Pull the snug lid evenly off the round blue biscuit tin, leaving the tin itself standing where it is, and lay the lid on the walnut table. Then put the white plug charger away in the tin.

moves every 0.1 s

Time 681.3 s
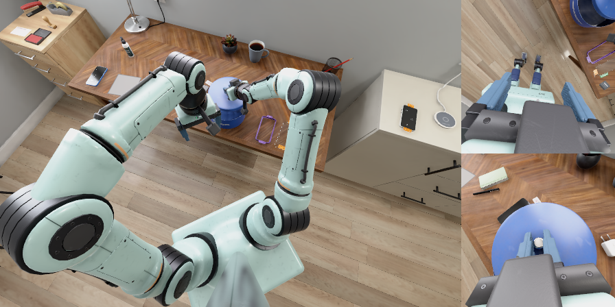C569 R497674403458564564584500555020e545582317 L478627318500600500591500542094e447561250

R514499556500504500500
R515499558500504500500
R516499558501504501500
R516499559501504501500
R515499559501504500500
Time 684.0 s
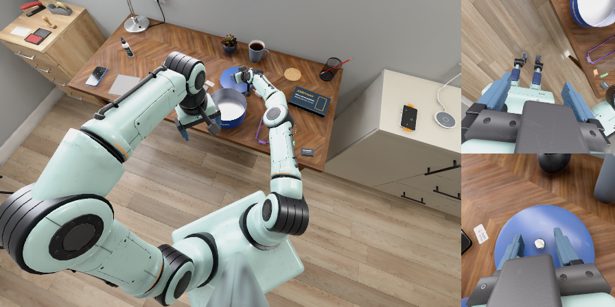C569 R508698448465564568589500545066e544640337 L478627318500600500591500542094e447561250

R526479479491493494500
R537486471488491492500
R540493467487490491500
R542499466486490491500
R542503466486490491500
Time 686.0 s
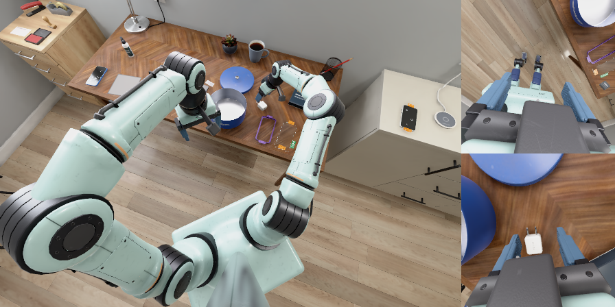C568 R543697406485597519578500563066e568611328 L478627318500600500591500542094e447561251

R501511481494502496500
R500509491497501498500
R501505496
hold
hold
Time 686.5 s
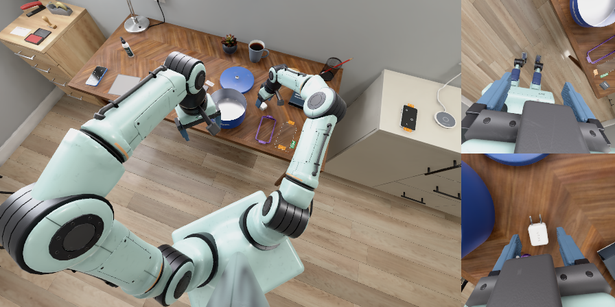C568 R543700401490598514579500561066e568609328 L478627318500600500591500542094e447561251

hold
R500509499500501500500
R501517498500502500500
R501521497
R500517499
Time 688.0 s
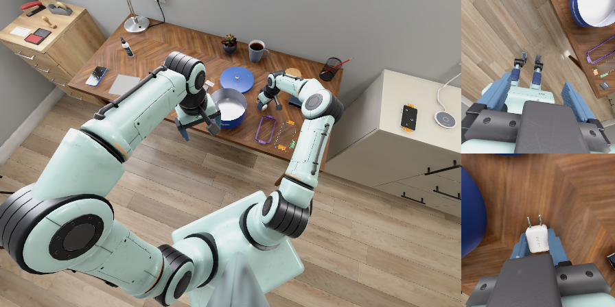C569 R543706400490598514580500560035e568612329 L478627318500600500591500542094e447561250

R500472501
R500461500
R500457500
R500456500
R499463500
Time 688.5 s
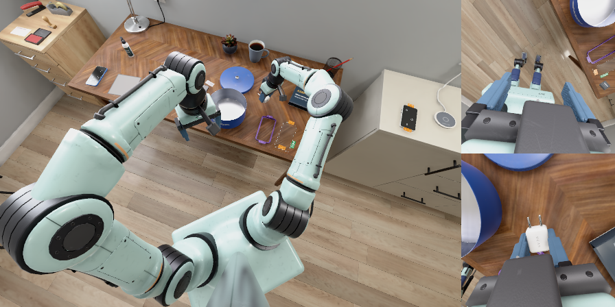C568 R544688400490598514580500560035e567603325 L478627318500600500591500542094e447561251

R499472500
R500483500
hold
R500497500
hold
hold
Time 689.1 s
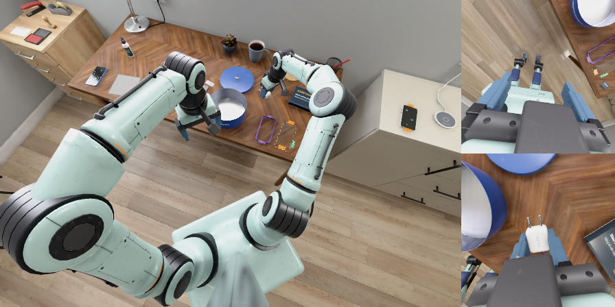C568 R543682400490598514580500560035e567599323 L478627318500600500591500542094e447561251

R488499498500499500500
R474498495500498500500e494497501
R458496492500496500500
R450494490500495500500
R444494489500494500500
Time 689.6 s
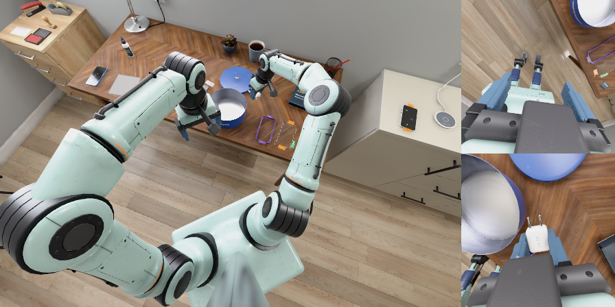C569 R528681397489598513577500564035e563597324 L478627318500600500591500542094e447561251

R442494489500494500500
R442498488500494500500
R443504489500494500500
R447517489500494500500
R454529491500495501500
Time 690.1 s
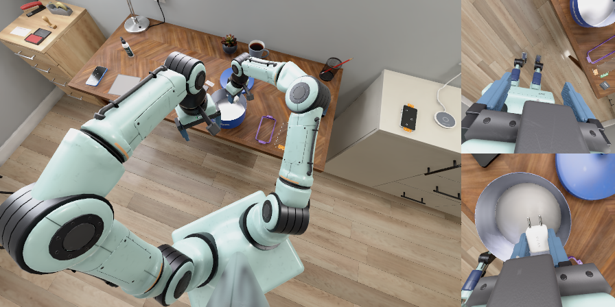C568 R502683392488599512571500571035e551597327 L478627318500600500591500542094e447561251

R469542494500497501500e484524514
R483549497e490528514
R494546499500499500500e494526511
R498538499e496521508
R500526500
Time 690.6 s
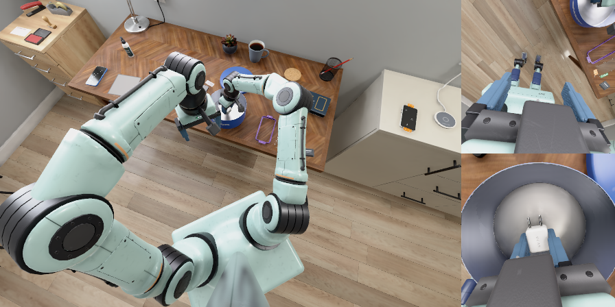C569 R495703390487599512569500573035e545609333 L478627318500600500591500542094e447561250

R501518500
R501509500
R500504500
hold
hold
R500501500500500500531
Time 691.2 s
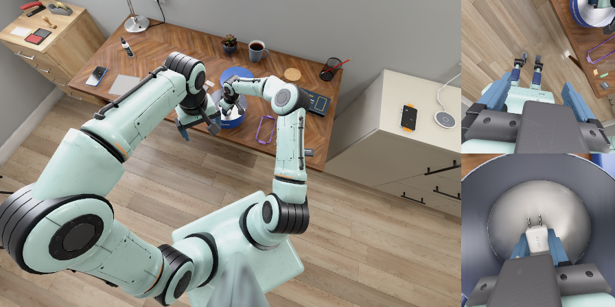C568 R495706391487598512569500573035e545611334 L478627318500600500591500542094e447561251

hold
hold
hold
R500497500
R500486500
R500472500
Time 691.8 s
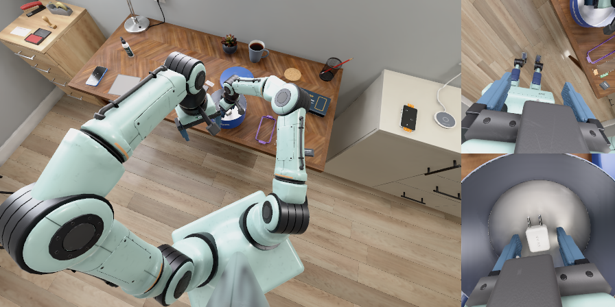C569 R495705390487598512569500573066e545610333 L478627318500600500591500542094e447561250

R500457500
R501447499
R504442495
R509443489
R518451481
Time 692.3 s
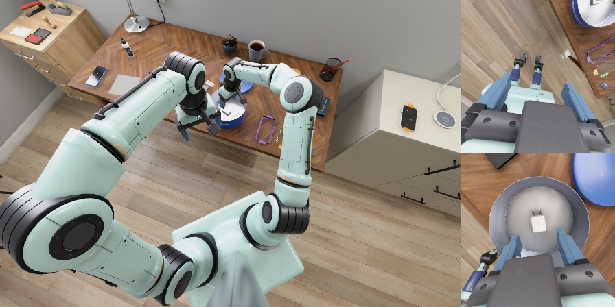C569 R497682389487598512569500573066e548596327 L478627318500600500591500542094e447561251

R523461475e524466474
R523472476
R517481481
R509490489
hold
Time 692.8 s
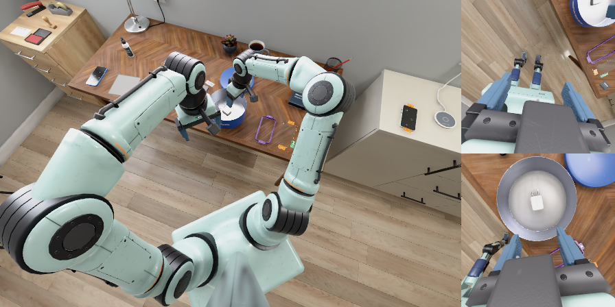C568 R505669380487598512569500573066e556584317 L478627318500600500591500542094e447561251

hold
hold
hold
hold
hold
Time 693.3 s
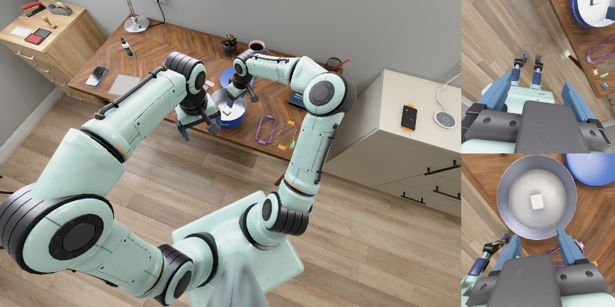C568 R505669379487598512569500573066e556584317 L478627318500600500591500542094e447561251

hold
hold
hold
hold
hold
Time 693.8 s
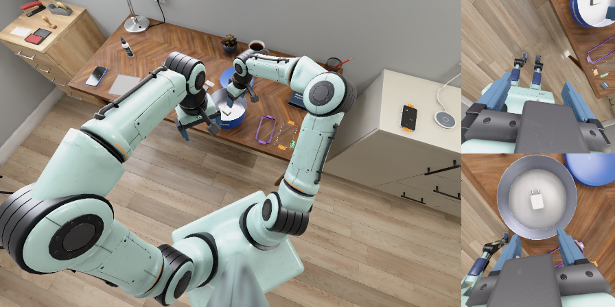C568 R505669379487598512569500573066e556584317 L478627318500600500591500542094e447561251

done
